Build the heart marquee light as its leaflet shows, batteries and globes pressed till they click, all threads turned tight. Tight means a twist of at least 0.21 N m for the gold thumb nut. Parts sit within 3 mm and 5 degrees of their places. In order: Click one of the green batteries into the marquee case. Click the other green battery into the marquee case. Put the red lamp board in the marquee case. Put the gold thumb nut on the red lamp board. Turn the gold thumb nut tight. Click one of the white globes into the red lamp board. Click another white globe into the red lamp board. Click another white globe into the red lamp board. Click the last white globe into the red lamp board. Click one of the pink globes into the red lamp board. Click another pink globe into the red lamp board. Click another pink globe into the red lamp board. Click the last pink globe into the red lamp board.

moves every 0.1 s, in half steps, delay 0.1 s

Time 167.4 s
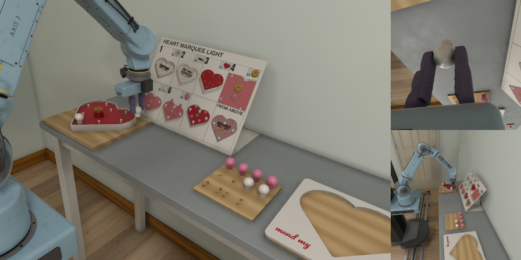C528 R460600472501600500562500579024e421499421

R412502566
R413500569
R413500569
R413500567
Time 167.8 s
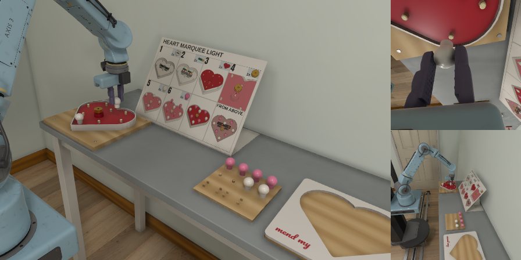C528 R440600486500600499562500579024e410503427

R411500568
R412502566502500501500
R417504564
R429508556
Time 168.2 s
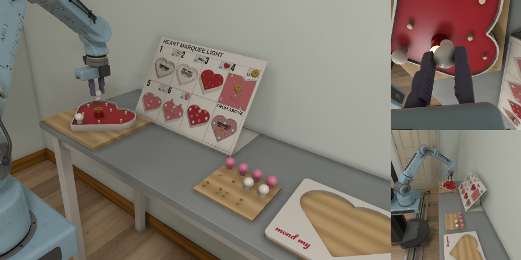C528 R421601500500600500562500578024e400509433

R450514540
R470518521
R488512508
hold
